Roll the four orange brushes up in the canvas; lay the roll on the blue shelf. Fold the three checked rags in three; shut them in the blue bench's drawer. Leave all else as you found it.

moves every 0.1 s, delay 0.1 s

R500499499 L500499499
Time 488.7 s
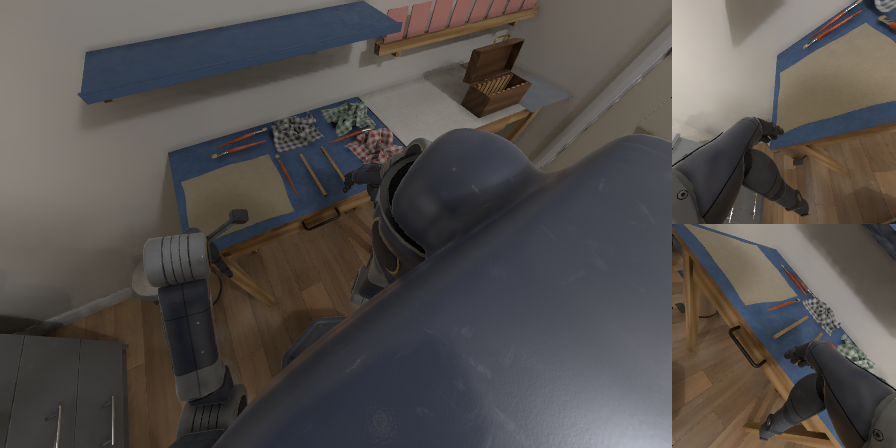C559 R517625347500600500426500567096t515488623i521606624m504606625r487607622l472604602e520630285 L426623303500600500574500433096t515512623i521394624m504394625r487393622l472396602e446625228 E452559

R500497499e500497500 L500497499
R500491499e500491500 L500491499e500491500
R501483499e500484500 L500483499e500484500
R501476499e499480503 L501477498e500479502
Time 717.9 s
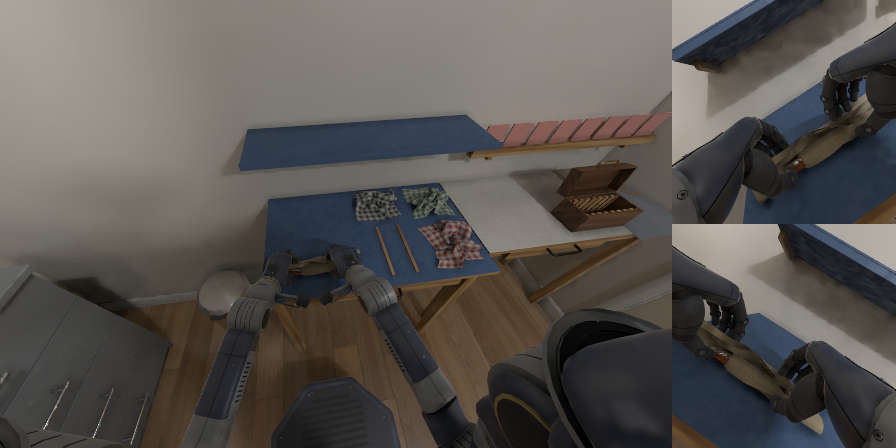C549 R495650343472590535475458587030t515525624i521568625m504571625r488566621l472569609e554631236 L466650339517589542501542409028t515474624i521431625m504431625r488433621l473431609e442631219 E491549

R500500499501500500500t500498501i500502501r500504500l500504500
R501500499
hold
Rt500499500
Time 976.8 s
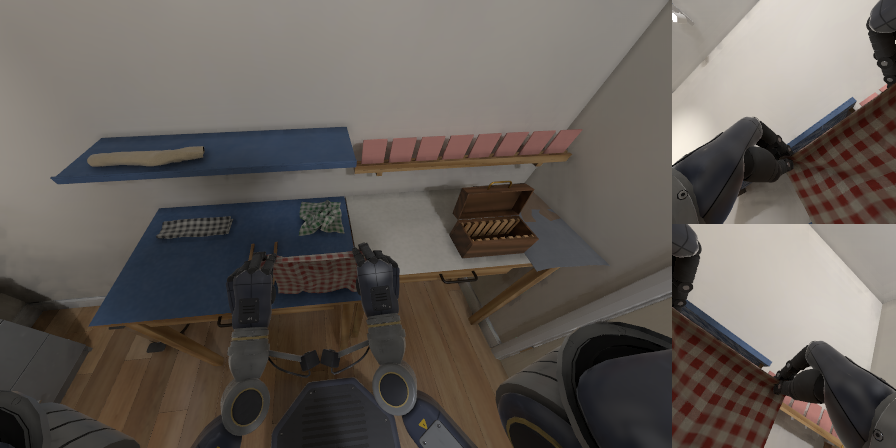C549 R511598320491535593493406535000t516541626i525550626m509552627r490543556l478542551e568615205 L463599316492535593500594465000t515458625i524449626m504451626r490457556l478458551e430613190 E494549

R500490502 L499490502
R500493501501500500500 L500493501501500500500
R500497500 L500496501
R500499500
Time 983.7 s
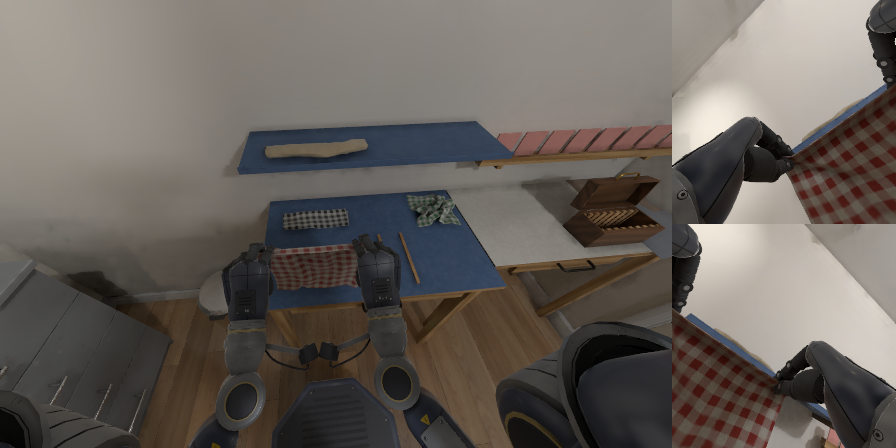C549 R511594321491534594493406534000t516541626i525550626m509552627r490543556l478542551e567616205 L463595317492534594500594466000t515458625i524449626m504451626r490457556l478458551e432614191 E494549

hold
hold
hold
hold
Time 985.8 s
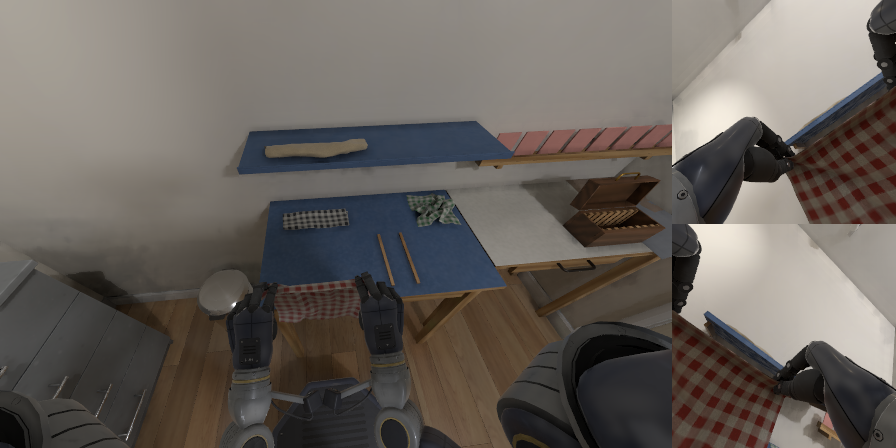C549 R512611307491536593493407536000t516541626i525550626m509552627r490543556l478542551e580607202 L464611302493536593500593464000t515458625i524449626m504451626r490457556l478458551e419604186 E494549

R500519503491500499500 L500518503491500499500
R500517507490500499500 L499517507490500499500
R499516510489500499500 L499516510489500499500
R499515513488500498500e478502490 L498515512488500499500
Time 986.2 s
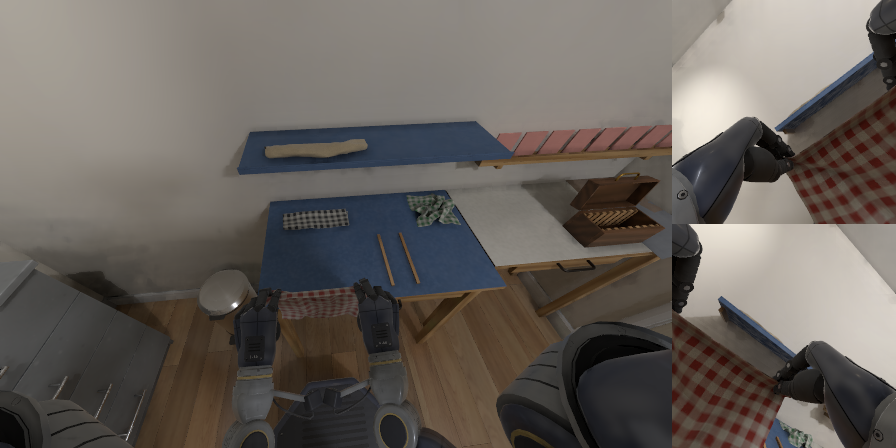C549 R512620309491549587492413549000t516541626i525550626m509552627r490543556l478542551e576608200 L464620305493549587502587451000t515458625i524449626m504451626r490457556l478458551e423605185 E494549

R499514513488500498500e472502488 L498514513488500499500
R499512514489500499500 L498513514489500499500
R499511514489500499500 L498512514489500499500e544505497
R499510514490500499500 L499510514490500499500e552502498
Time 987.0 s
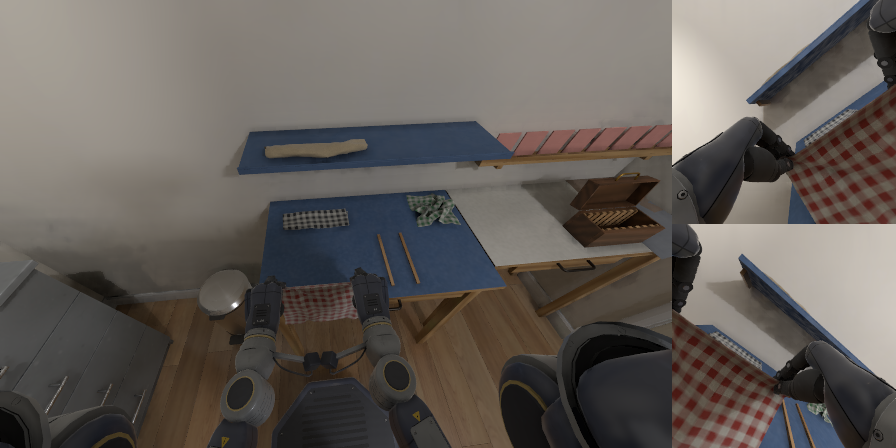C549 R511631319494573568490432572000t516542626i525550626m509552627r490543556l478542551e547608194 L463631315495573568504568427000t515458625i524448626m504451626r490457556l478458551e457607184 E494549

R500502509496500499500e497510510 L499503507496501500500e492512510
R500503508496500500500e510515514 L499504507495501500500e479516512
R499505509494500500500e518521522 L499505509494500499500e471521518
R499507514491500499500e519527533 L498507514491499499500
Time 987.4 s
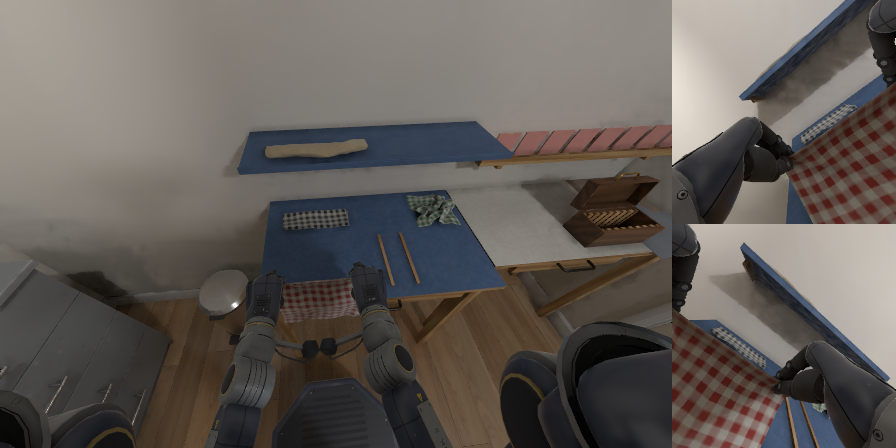C549 R511632323494577563489437577000t516542626i525550626m509552627r490543556l478542551e545613198 L462632319495578563504563422000t515458625i524448626m504451626r490457556l478458551e455613189 E494549

R498508518489500498500e513528540 L498508518489499499500
R498508519488500499500 L498508520488500499500
R498508519487499499500 L498508519488500499500
R498507519488499499500 L499507519488500499500
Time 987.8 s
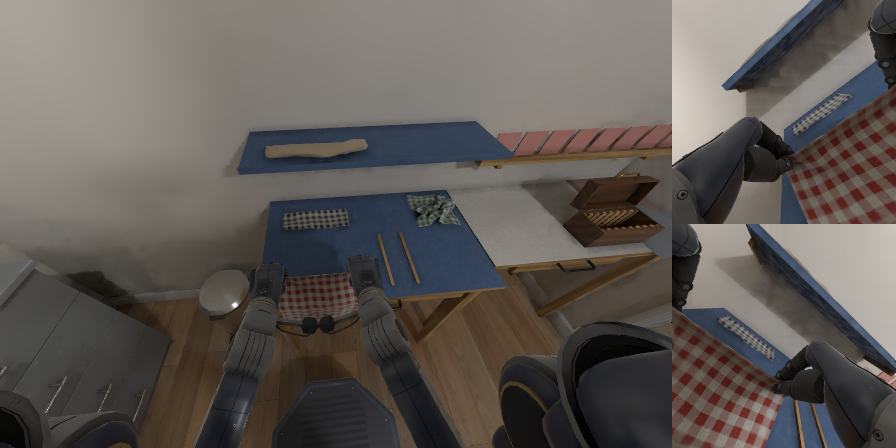C549 R510636330495586550489449586000t516542626i525550626m509552627r490543556l478542551e551624214 L462636325497586550506550414000t515457625i524448626m504451626r490457556l478458551e445624203 E494549

R498506519488500499500 L498506519488500499500
R498506519488500499500 L498506519488500499500
R498506519489500499500 L498506520489500499500
R498506519489500498500 L497505520489500499500
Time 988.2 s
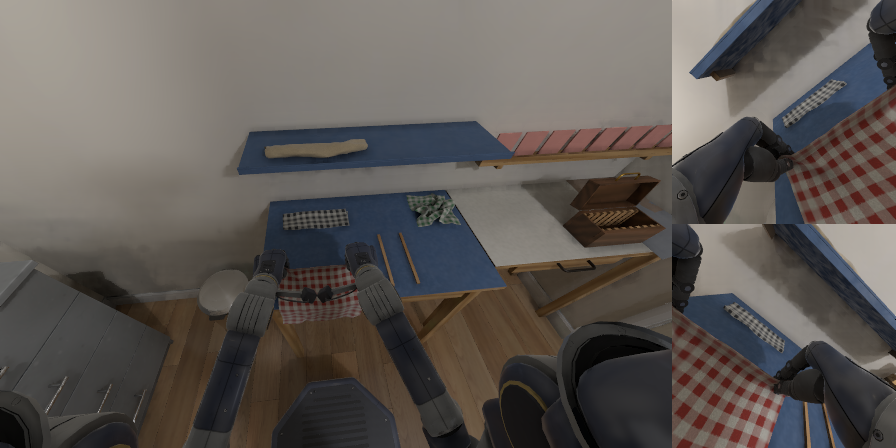C549 R509640338496594533487467593000t516542626i525550626m509552627r490543556l478542551e551632235 L461640334498594533506533406000t515457625i524448626m504451626r490457556l478458551e444631223 E494549

R498505520489500498500 L497505520489500499500
R498504520489500499500 L498505520489500499500
R498504520489500499500 L498505520489500499500
R498505520489500499500 L498504520489500499500
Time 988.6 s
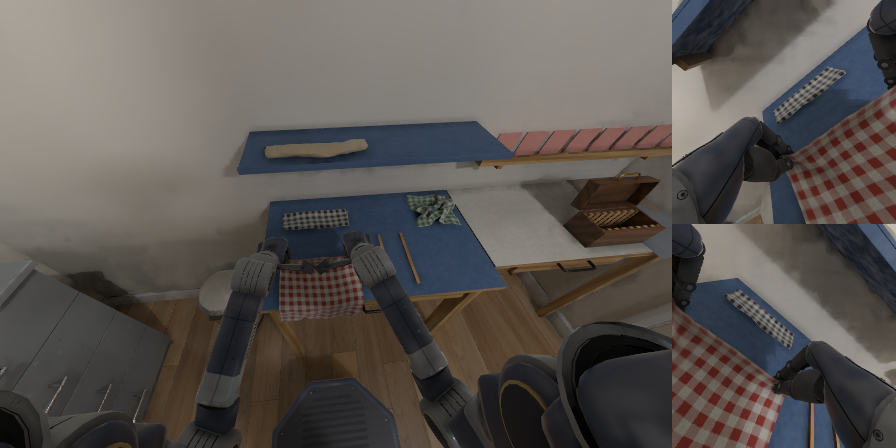C549 R508643348499599514487486598000t516542626i525550626m509552627r490543556l478542551e552632260 L460643343500599514506514401000t515457625i524448626m504451626r490457556l478458551e442632246 E494549

R498504520490500499500 L498504520490500499500
R498504521490500499500 L498504521490500498500
R498504521490500499500 L497504521490500499500
R498503520491500499500 L497503520491500499500
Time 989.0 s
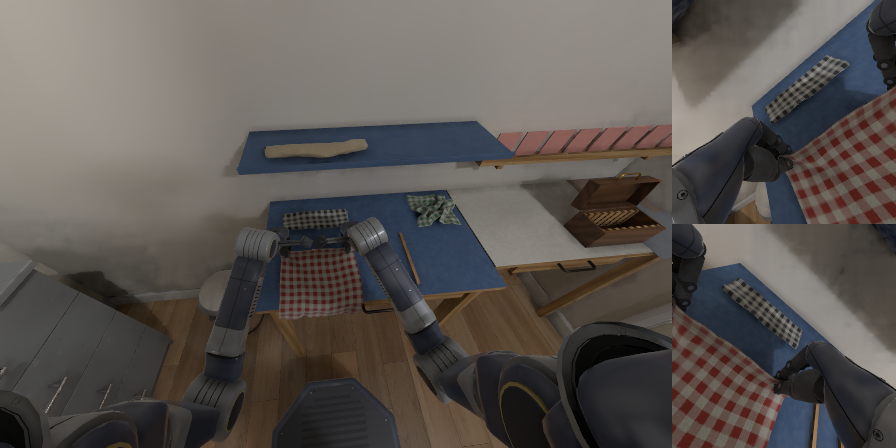C549 R508645357501600497487503599000t516542626i525550626m509552627r490543556l478542551e552627277 L459646352502600497507497400000t515457624i524448626m504451626r490457556l478458551e441629262 E494549

R498503519492500500500 L498502519492500499500
R498502518493500500500 L498502518493500499500
R499502516494500499500 L499502516494500499500
R499502514495500499500 L499502514495500500500
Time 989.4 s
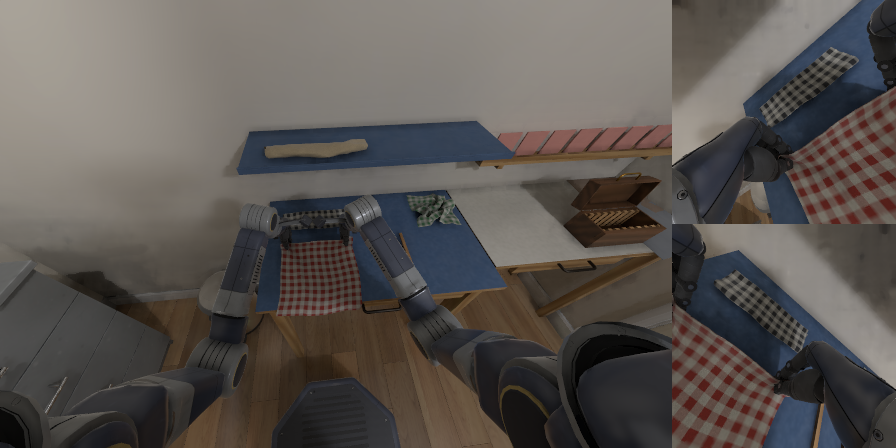C549 R507647364501599486487514598000t516542626i525550626m509552627r490543556l478542551e550623285 L458647359503599486506485401000t515457624i524447626m504451626r490457556l478458551e441625272 E494549

R499501513496500500500 L499501513496500500500
R499501511497500500500 L499500511497500499500
R499501508497500500500 L499500508498500499500
R499500506498500500500 L499500506498500500500
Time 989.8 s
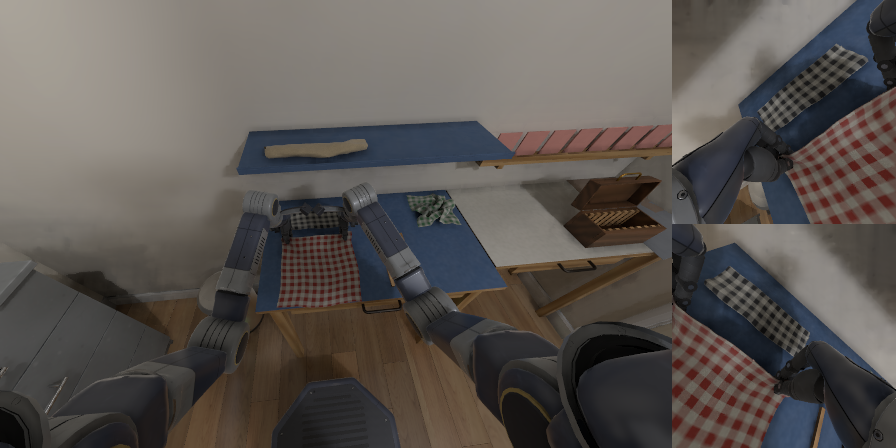C549 R506648370502598478487522597000t516542626i525550626m509552627r490543556l478542551e548617294 L458648366504597478506478403000t515456624i524447626m504451626r490457556l478458551e441619281 E494549

R500499505499500500500 L499501504
R500500503 L499500503
L500500501500500500500
L500499500
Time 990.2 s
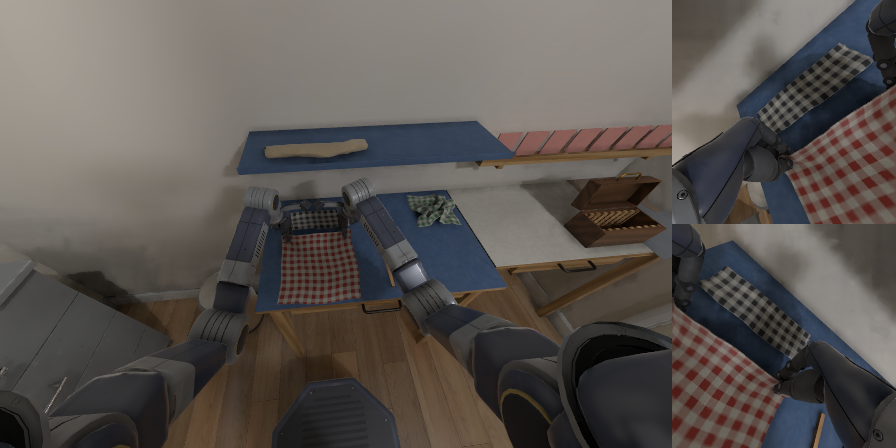C549 R506648372502597476487524596000t516542626i525550626m509552627r490543556l478542551e548616295 L458648368504597476506476403000t515456624i524447626m504451626r490457556l478458551e441618283 E494549

hold
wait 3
L500499498
L499499498
L499499498
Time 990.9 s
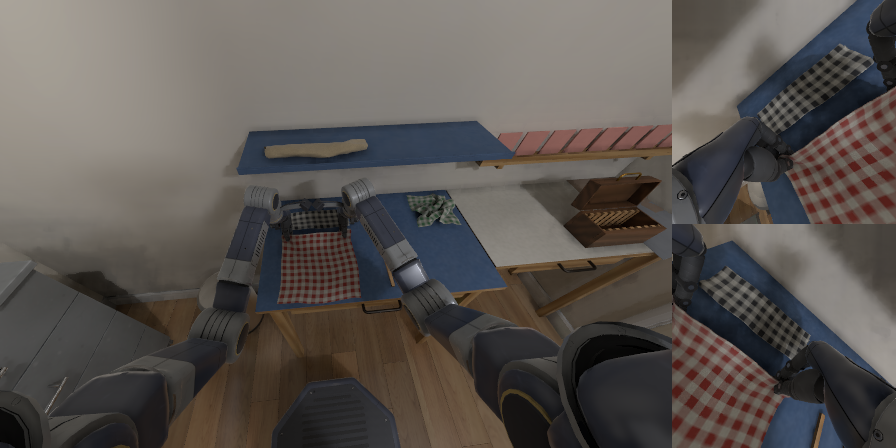C549 R506648372502597476487524596000t516542626i525550626m509552627r490543556l478542551e548616295 L458648368504597476506476403000t515456624i524447626m504451626r490457556l478458551e441618283 E494549

hold
hold
R501498499 L500499498
R501497498501500500500 L501498497501500500500
R501496496503500500500 L501496496504500500500
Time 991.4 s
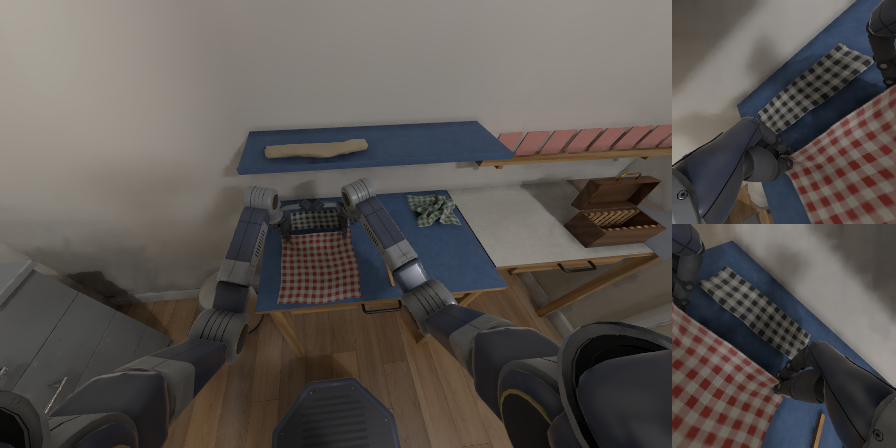C549 R506648372502597477487523596000t516542626i525550626m509552627r490543556l478542551e548616295 L457648367504597476506476403000t515456624i524447626m504451626r490457556l478458551e441619282 E494549

R502495493505500500500 L501494494505500501500
R502494491507500501500 L501493492506500501500
R501493490508500501500 L501493490508500501500
R501493488509500501500 L501493488509500501500
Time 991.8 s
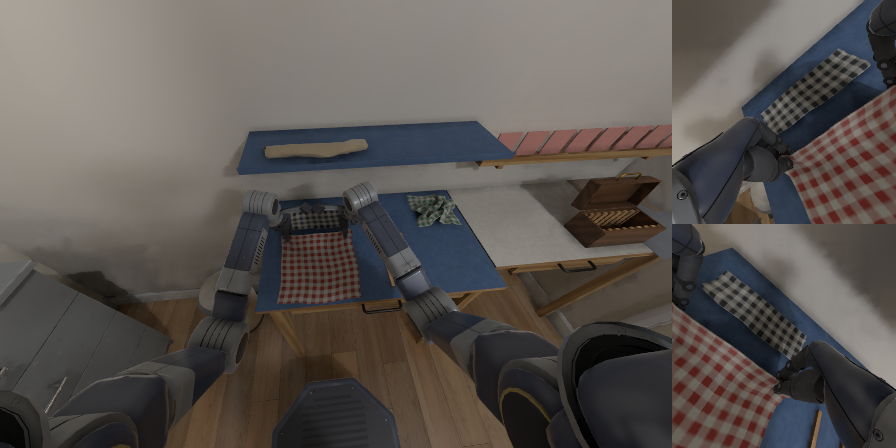C549 R507646370501599485486515598000t516542626i525550626m509552627r490543556l478542551e550620289 L458646365503599485506485401000t515456624i524447626m504451626r490457556l478458551e441622276 E494549

R502493487509501501500 L501493487509500501500
R502495486509500501500 L501494486509500501500
R501496486509500500500 L502496486509500501500
R502498486509500500500 L502499486509500501500
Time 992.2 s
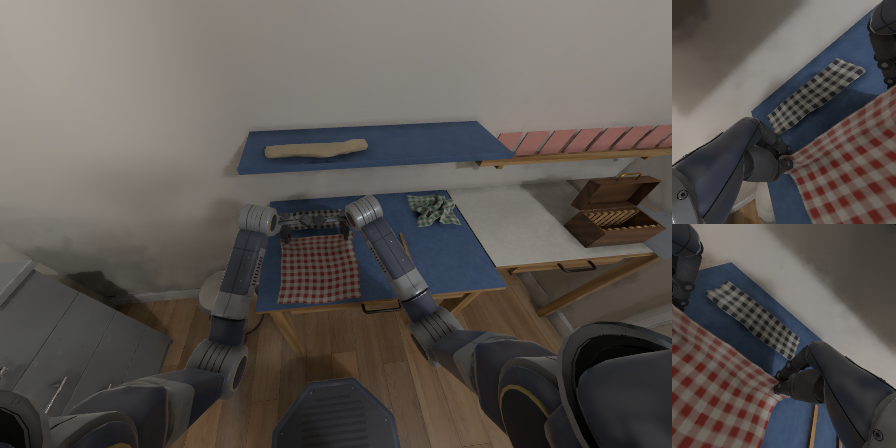C549 R507643366500600498487502599000t516542626i525550626m509552627r490543556l478542551e551625282 L458643361502600498506497400000t515457624i524447626m504451626r490457556l478458551e441626268 E494549

R502499486510500501500 L501500486510500501500
R501500486510500501500 L501500486510500501500
R501500486510500501500 L501500485510500501500
R502501486510500501500 L501501485510500501500
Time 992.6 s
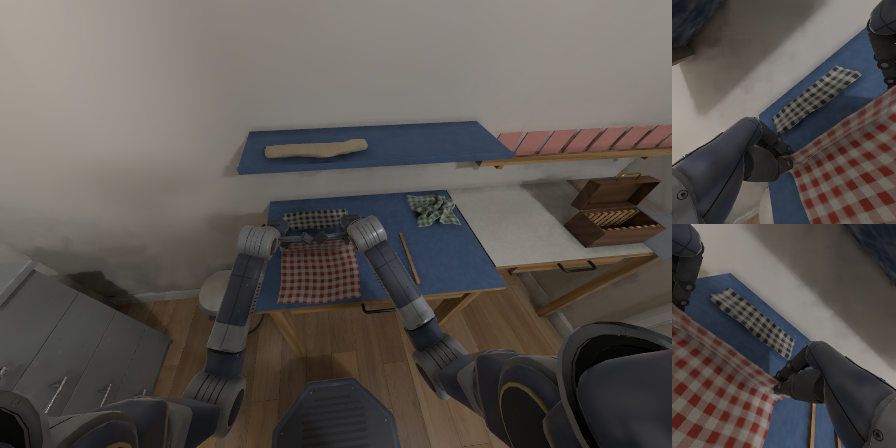C549 R507643360499599515487485598000t516541626i525549625m509552627r490543556l478542551e552631266 L459643355500599515506515401000t515457624i524447626m504451626r490457556l478458551e442631252 E494549

R502502486510500501500 L501502486510500501500
R502504486511500501500 L501503487511500501500
R502505487511500501500 L501505487511500501500
R502506487510500501500 L501506487510500501500
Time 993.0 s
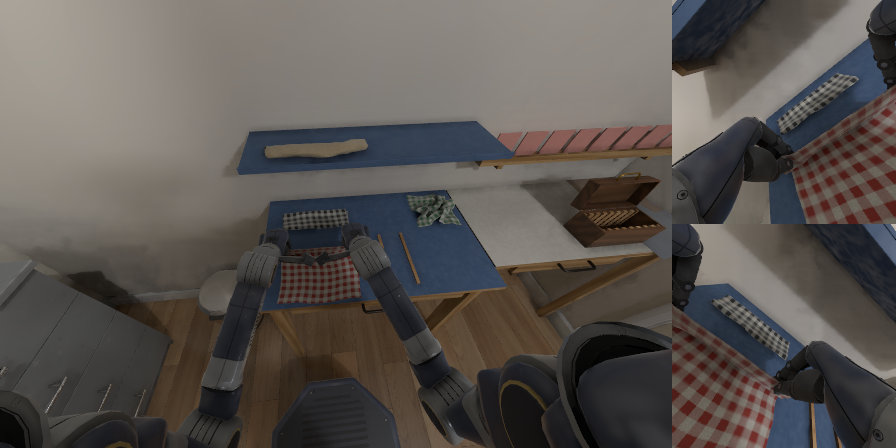C549 R508644355497595530487469594000t516541626i525549625m509551627r490543556l478542551e552633250 L459644350499595530506530405000t515457625i524447626m504451626r490457556l478458551e443633237 E494549

R502507488510500501500 L501507488510500501500
R502508489510500501500 L501509489510500501500
R502509490509501501500 L501509489509500501500
R501510491508501501500 L500510490507500501500
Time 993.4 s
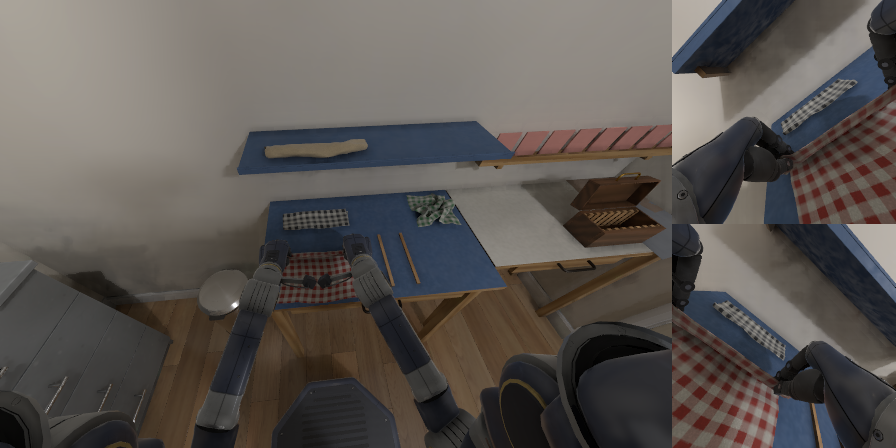C549 R509647350496590544488455589000t515541626i525549625m509551627r490543556l478542551e551632236 L460647346497590544505545411000t515457625i524448626m504451626r490457556l478458551e445631224 E494549

R501510492506500501500 L500510492506500501500
R501509494504500500500 L501509494505500501500
R501508496503500500500 L501507496503500500500
R500505497 L500505498
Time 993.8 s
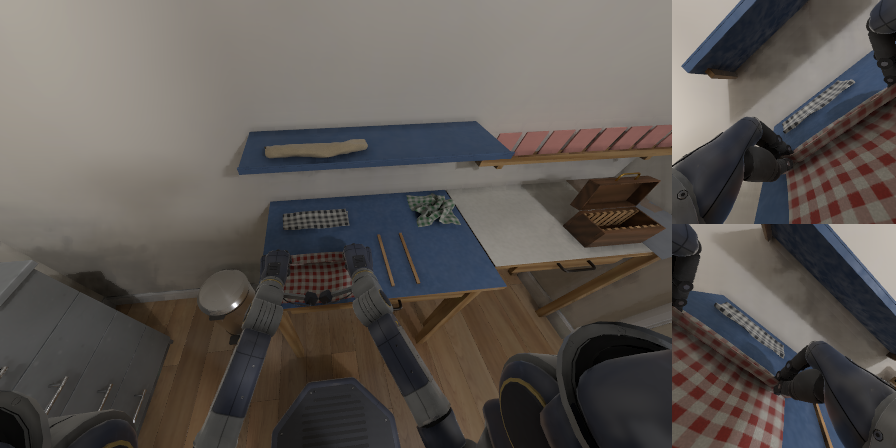C549 R509651348495586551488449585000t515541626i525549625m509551627r490543556l478542551e550631230 L460651343496586551505552414000t515457625i524448626m504451626r490457556l478458551e445630219 E494549

R500503498 L500504498501500500500
hold
hold
hold
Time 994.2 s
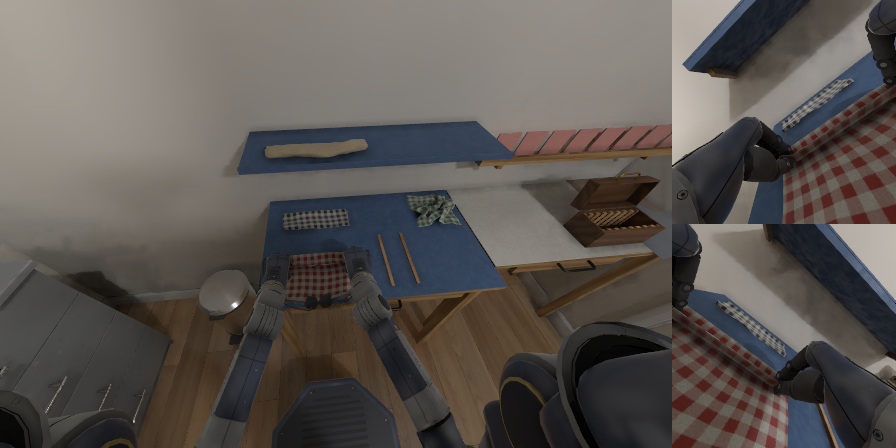C549 R509653347495585552488448584000t515541626i524549625m509551627r490543556l478542551e550630229 L460653343497585553505553415000t515457625i524448626m504451626r490457556l478458551e446630217 E494549

R500499498494500500500t501519493i497493497m497491495l500500501 L500499498493499500500t501487495i498507497m501507496r500500501l500500501
R499500497487500499500t500504498i500505501m498503498r500498503 L501499497486499499500t500501499i500494501m502495499r500501502l501502502
R499499497484500498500t500489499i501520502m498517499r500499505l500499504 L502499497484500498500t500517500i500485500m502482500r500501505l501501504
R499498497483500498500t500480498i500522500m499518499r500498506l501498505 L502498497483501498500t499522501i500483500m502479500r500502505l500502504
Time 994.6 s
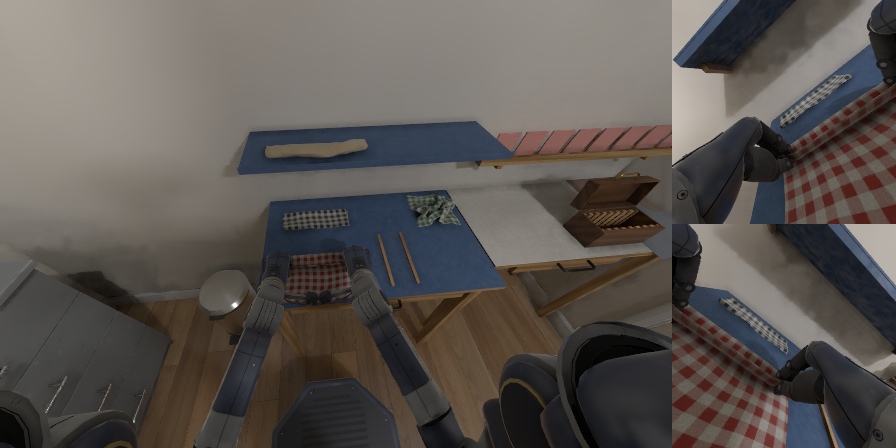C549 R509653347496591541488459590000t515541626i525553626m507554626r490542558l478542552e551632235 L460653342497591541506541409000t516457624i525444627m505448625r490457557l478459552e444631223 E494549

R499498495483499498500t500478499i499517499m499518499 L501498495483501498500t499522500i499485499m501482500l500501503
R500498492484499498500t500487499i499508498m500509499r500500502 L501498493484500498500t500511500i499492499r500500502
R500498490486500499500m500504500r500500502l500500502 L501499491486500499500r500500502l500500502
R500499489488500499500t500499500i500501500r500500502 L501499489488500499500r500500502
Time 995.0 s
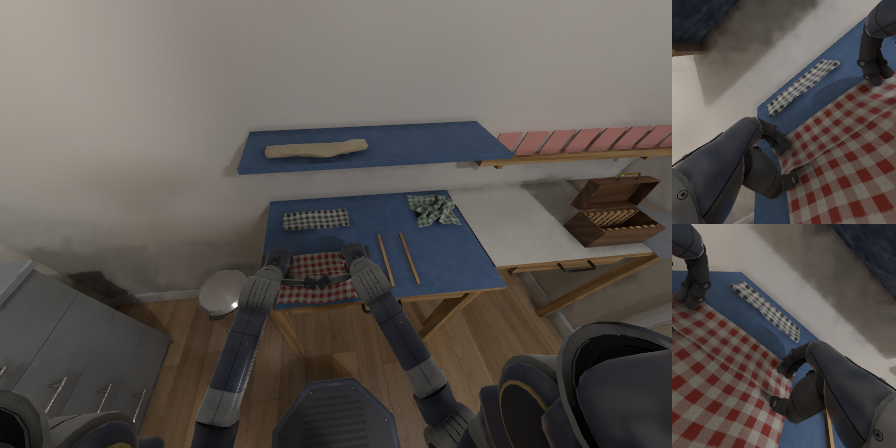C549 R509653344498598520487480597037t515521624i524572626m506573625r490541563l479540556e552633244 L461653339500598520507520402037t515479625i524428626m507428625r490459562l478460556e444632231 E494549

R501499488490500499500r500500502l500500502 L501499488490500499500t500499500r500500502
R502499487493500499500r500500502 L501499487493500499500t500499500r500500502l501500502
R502498486496500500500 L501498486496500500500
R501497485499500500500l501499501 L501497485499500500500
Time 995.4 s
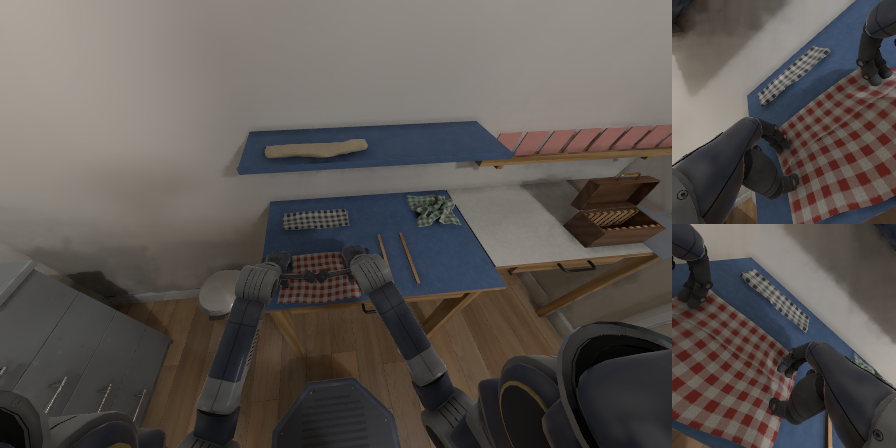C549 R509653337500600504487496599039t515520624i524573625m506574625r490541565l478540559e552633247 L461653333501600504507504400038t515480625i523427626m507427625r490459565l478460558e443633234 E494549

R501494484503500500500 L501494484503500500500r500501501
R502493483506500500500 L501493483506500501500
R502493481509500501500 L502493481509500501500
R502494479510500501500e497491455 L503494479510500501500
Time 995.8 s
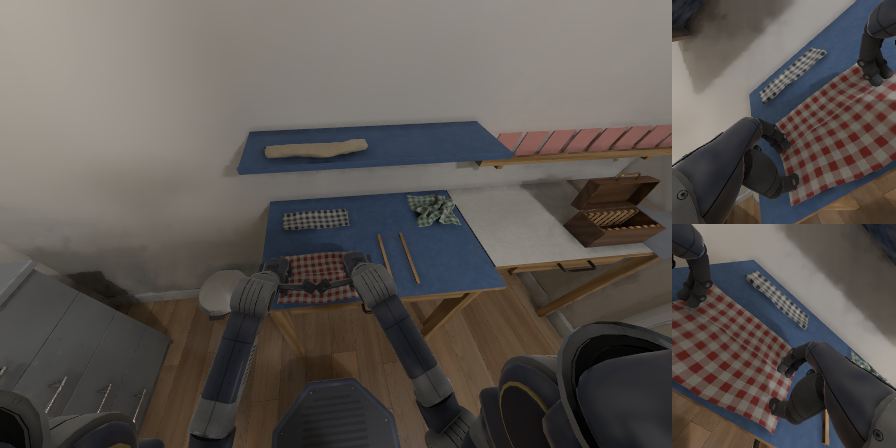C549 R510650330499599510487490599039t515520624i524573625m506574625r490540566l479539560e552632235 L462650326501599510507510401038t515480625i523427626m507427625r490460566l479460559e444631222 E494549

R502496479511500501500 L502496478511500501500
R502499480511500501500 L501500480511500501500
R502504483510501501500 L501504483510500501500
R501506486509500501500 L502506486509500501500
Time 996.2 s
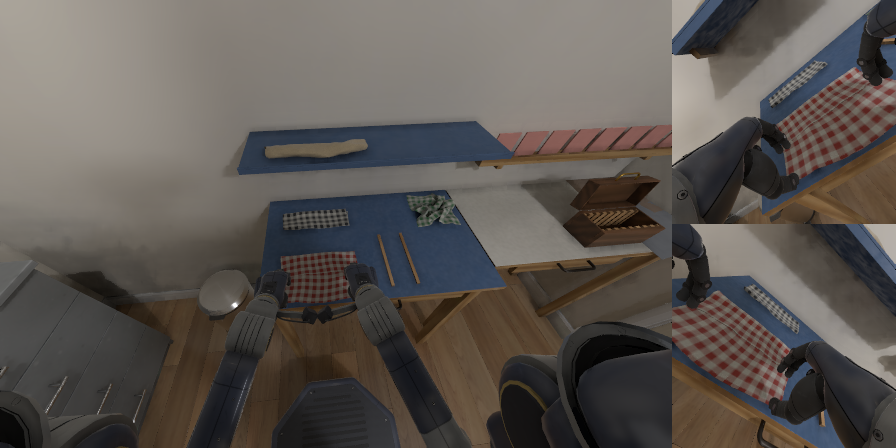C549 R510649323497597526487474596039t515520624i524573625m506574625r490540566l479539560e551625215 L462649318499597526506526404038t515480625i523427626m507427625r490460566l479460559e444624204 E494549

R500507490506500501500 L502507490506500501500
R500507494503500500500 L501506493503500500500
R500504497501500500500 L500504497501500500500
hold
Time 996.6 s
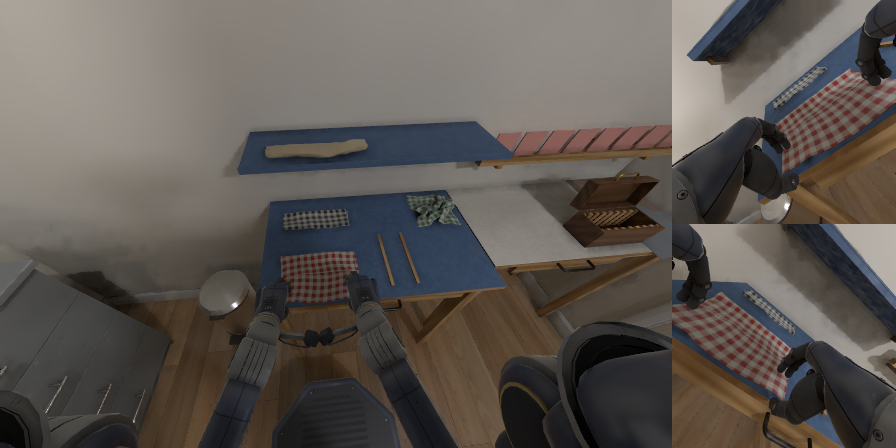C549 R510652319497594533487466593039t515520624i524573625m506574625r490540566l479539560e551621208 L463652315499594534506534406038t515480625i523427626m507427625r490460566l479460559e445620197 E494549

hold
hold
R501505500 L501505499
R502511499 L501510499
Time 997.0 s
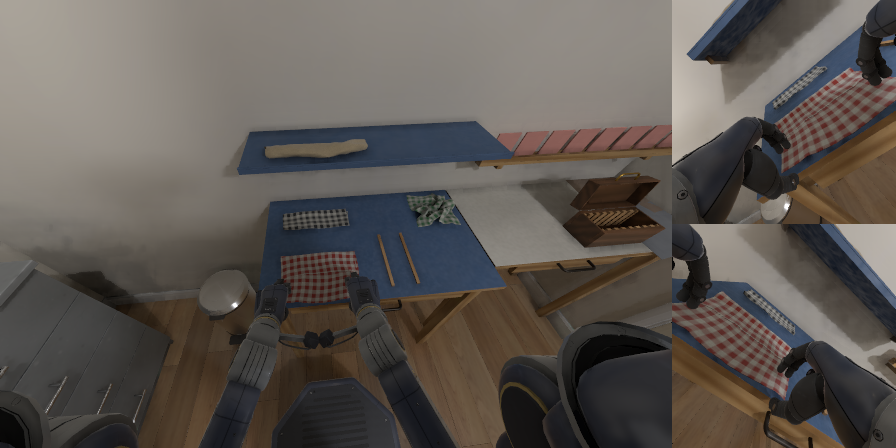C549 R510653319497594534487466593039t515520624i524573625m506574625r490540566l479539560e551620208 L463653314498594534506534406038t515480625i523427626m507427625r490460566l479460559e445620197 E494549

R501512499 L501511500
R500510500 L500510500
R500508500 L500508500
R501505500 L499506499
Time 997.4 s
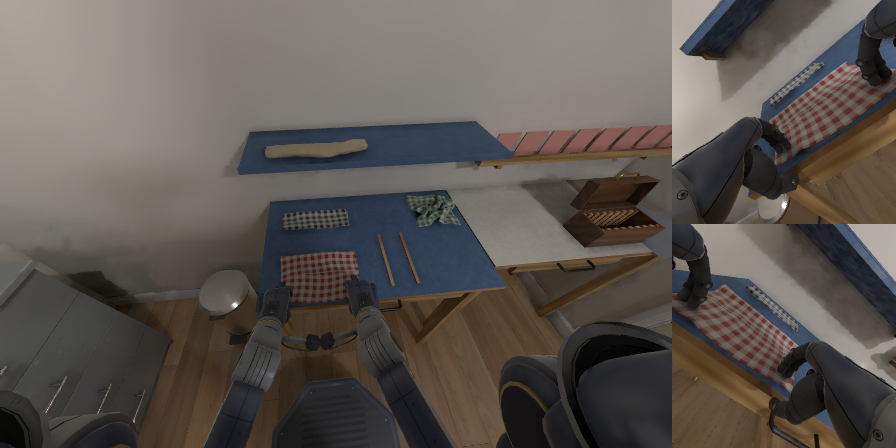C549 R511657319497594534487466593039t515520624i524573625m506574625r490540566l479539560e550620207 L463657314498594534506534406038t515480625i523427626m507427625r490460566l479460559e446620197 E494549

R501503499
L500503499
Rm500499500
hold
Li501500500m499501501
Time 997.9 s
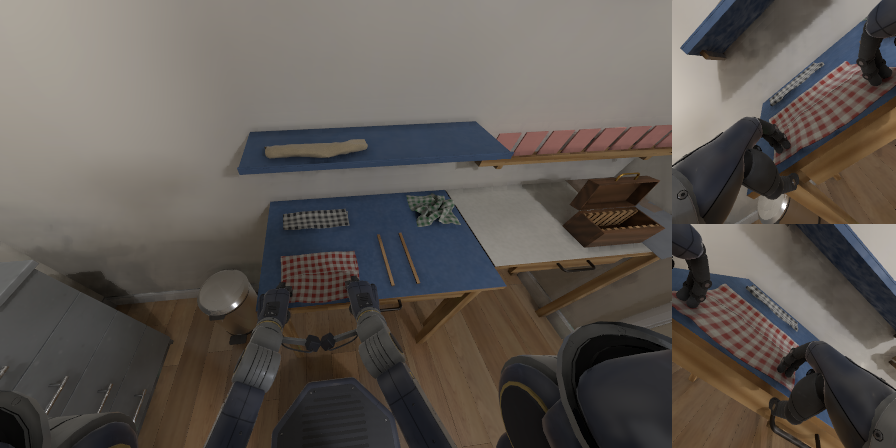C549 R511658319497594534487466593039t515520624i524573626m507574625r490540566l479539560e550620207 L463658315498594534506534406038t515480625i523427626m507426625r490460566l479460559e446620197 E494549

Le490503503
Rm500498500 Le481504505
Le480503506
Le480503507
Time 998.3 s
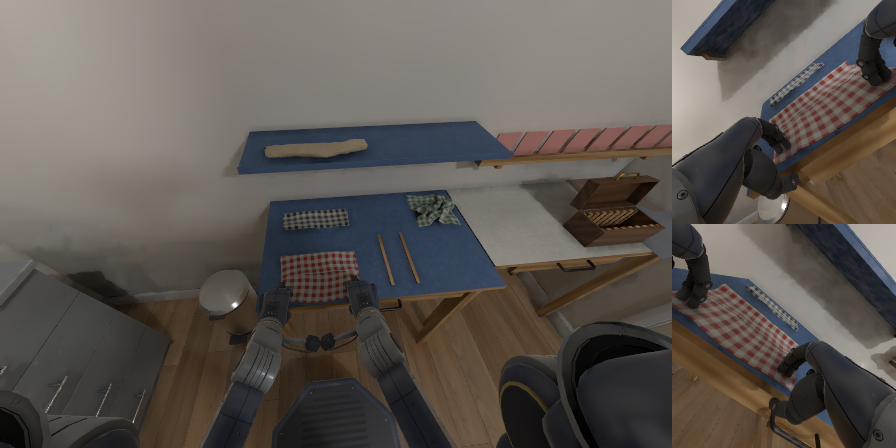C549 R511658319497594534487466593039t515520624i524573626m507574625r490540566l479539560e550620207 L463657315498594535506535406038t515480625i524427626m506426625r490460566l479460559e440620198 E494549

Li499500500e480503508
Ri499499499 Le480502508
Le481502509
Ri499500500m499497501 Le481502509
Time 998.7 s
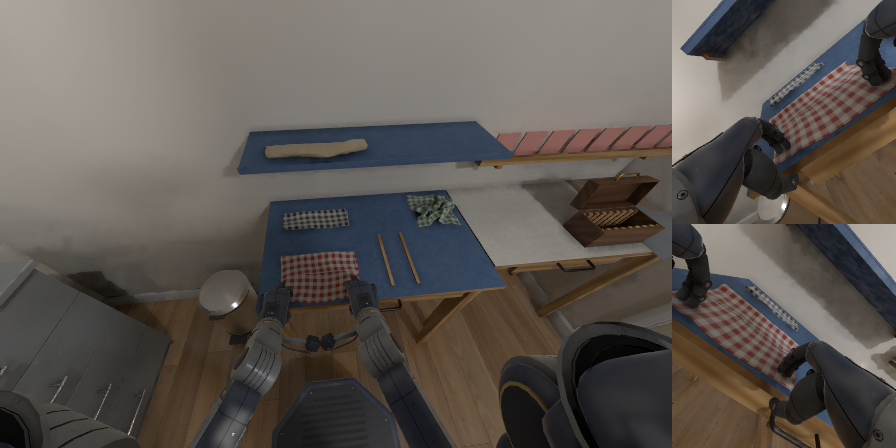C549 R511658319497594534487466593039t515520624i523573625m507574625r490540566l479539560e550620207 L463657315499594535506535406038t515480625i523427626m506426625r490460566l479460559e431621201 E494549

Ri500501501 Lm500501501e484501509
Re509503505
Ri501500500e518505509
Re520505511 Lm500501500
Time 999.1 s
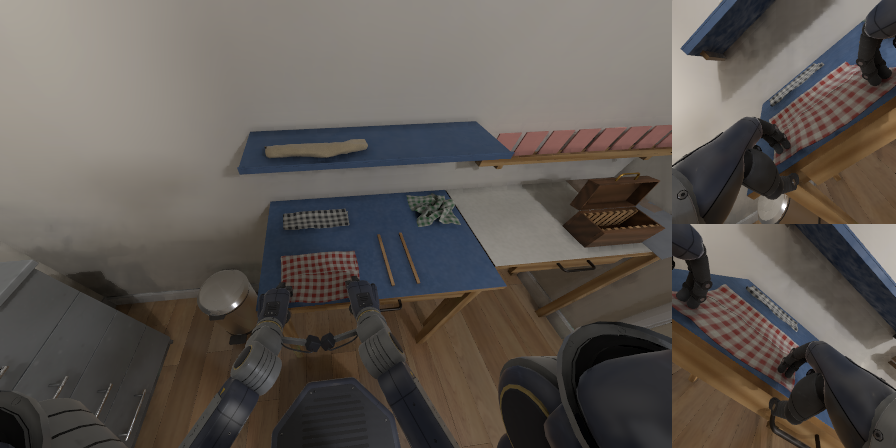C549 R511657319496594534487465593039t515520624i523574626m506574626r490540566l479539560e554621209 L463657315498594535506535406038t515480625i523427626m506427626r490460566l479460559e427621204 E494549

Rm500497499e519505512
Re518504512
Re517504512
Re516504512
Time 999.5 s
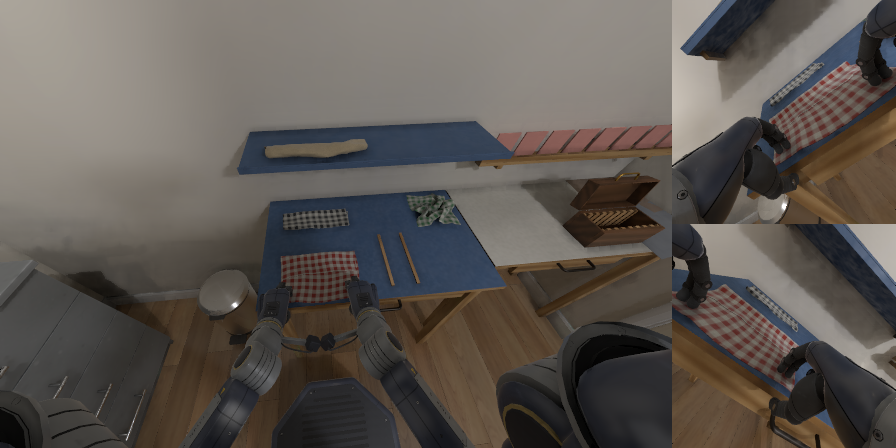C549 R511657319496594534487465593039t515520624i524573625m506573625r490540566l479539560e562623214 L463657315498594535506535406038t515480625i523427626m506427625r490460566l479460559e427621203 E494549

Re516503513
R500503499501500500500t500506500i500493500m500499500e514500509 L499503499500500500500t500492500i500507500m500507500
R501504497505500500500t500512500i500488500e509496498 L499504497504500501500t500487500i500513500m500512500
R501504494507501500500t500511500i500488500m501500500e506493490 L500504494507499501500i500512500m500509500
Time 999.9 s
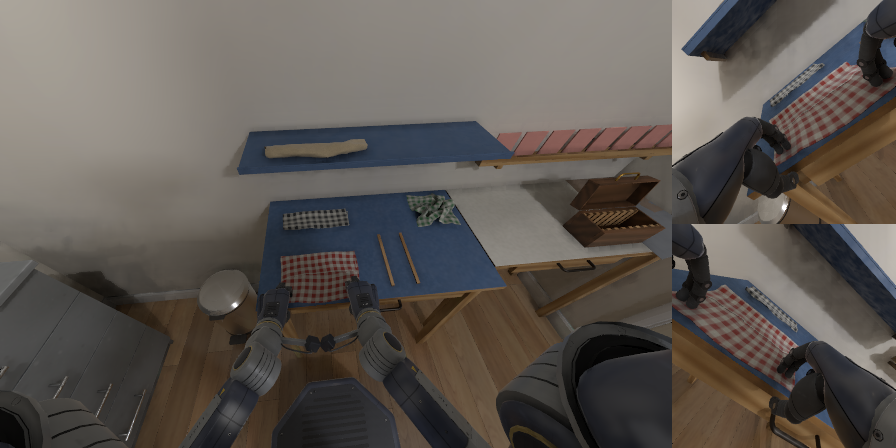C549 R511657319496592538487461591032t515525624i525571626m506573625r490540566l479539560e568622216 L463657314498592538505538408028t515474625i524432626m506430626r490460566l479460559e427621202 E494549

R501504493507501501500t500500499i499497499m500498500e506493491 L500505492508499501500t500495499i500504499m500504499e497492489
R501504494507500501500t500504499i498493498m500493499r500500499l500500499e507494492 L500506493508500501500t500490497i499506498m500507498r500500498l500500499e496493491
R501504494508500500500t500506498i498493498m500492499r500500497l500500498 L501505494508500501500t500491497i499506498r500500497l500500498
R500503494510500500500t501508498m500494498l500500497 L501505494509500501500r500500497l500500497
